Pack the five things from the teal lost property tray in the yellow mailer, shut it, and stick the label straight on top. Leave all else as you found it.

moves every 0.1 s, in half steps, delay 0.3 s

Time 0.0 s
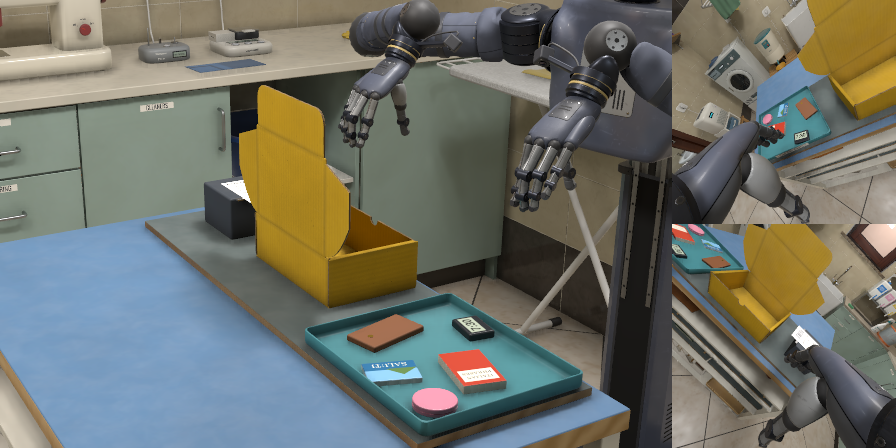C520 R520630723500600500426500433096t515488623i521606624m504606625r487607622l472604602e517602815 L574621617500600500574500567096t515512623i521394624m504394625r487393622l472396602e663610618

hold
B504500498
B515500492
B530500483
R493504495 B544499475
B554498470
R492504499 B559498468
L498500502 B559498469
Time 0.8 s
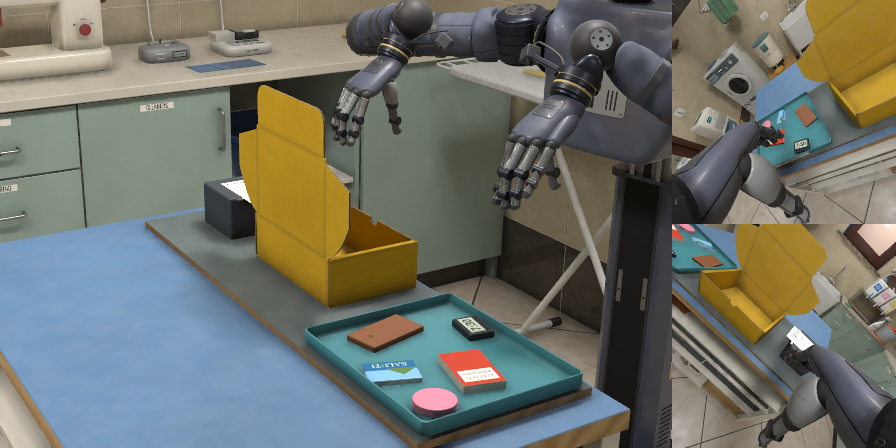C520 R508630720500600500422500437096t515488623i521606624m504606625r487607622l472604602e512602813 L557621612500600500578500563096t515512623i521394624m504394625r487393622l472396602e648610610

B555499471
B548499475
R504498501 B537499480
B523499486
hold
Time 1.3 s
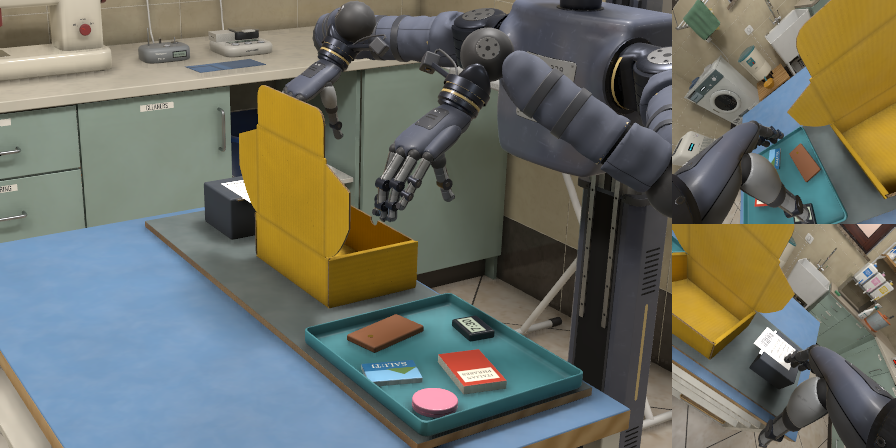C520 R482630717500600500416500446096t515488623i521606624m504606625r487607622l472604602e496602809 L518621603500600500584500554096t515512623i521394624m504394625r487393622l472396602e609610592

hold
R508496501
hold
hold
R496502499
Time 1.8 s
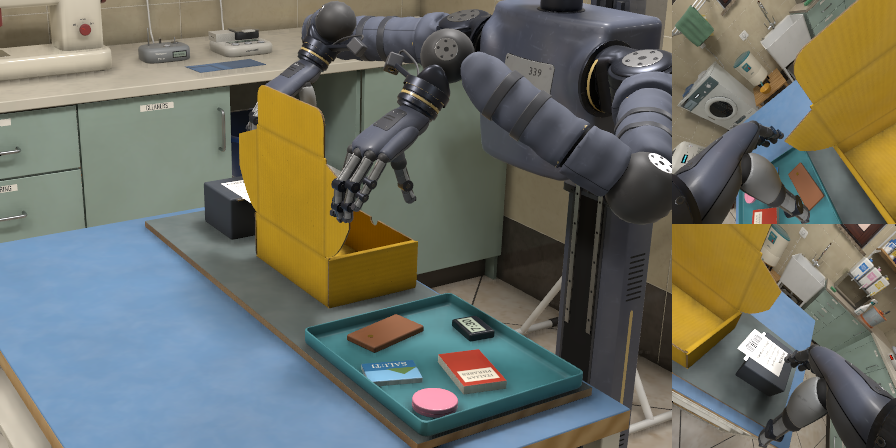C520 R480630717500600500415500447096t515488623i521606624m504606625r487607622l472604602e493602808 L515620603500600500585500553096t515512623i521394624m504394625r487393622l472396602e601610589

hold
hold
hold
hold
hold
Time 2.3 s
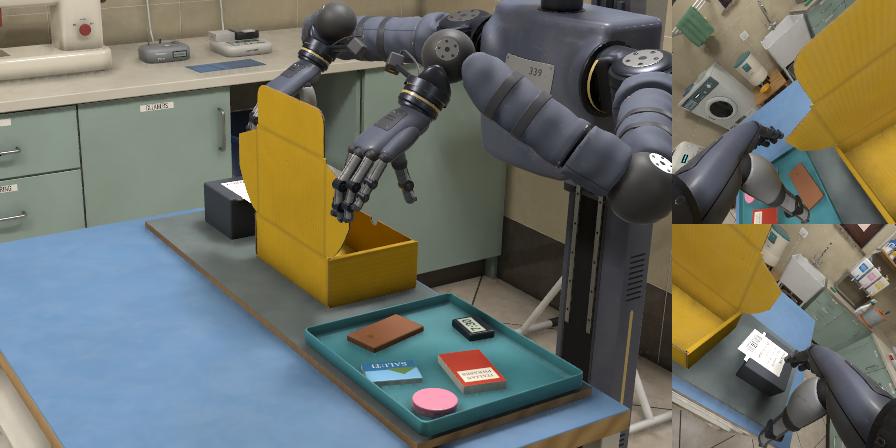C520 R480630717500600500415500447096t515488623i521606624m504606625r487607622l472604602e493602808 L514621603500600500585500553096t515512623i521394624m504394625r487393622l472396602e601610589

Lr500504501
Li501500500m501500500r500524499l501512505
Li502500500m502500500r501558481l504543504
Li502500500r502559455l507563480
Lr503537450l505549456
